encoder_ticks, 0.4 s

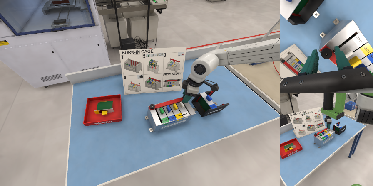R joints 60 97 -128 90 -81 52 148, 767 -175 138, 0 0 -100, -84 55 0, 45. Torso joints 617. Base. Camera 512 173 649, 56 -17 -81, -29 -96 0
2734,3154,586,3075,1126,2638,3728,45,617,0,0,2048

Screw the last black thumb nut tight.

2754,3185,616,3108,1137,2664,3731,45,618,0,0,2048
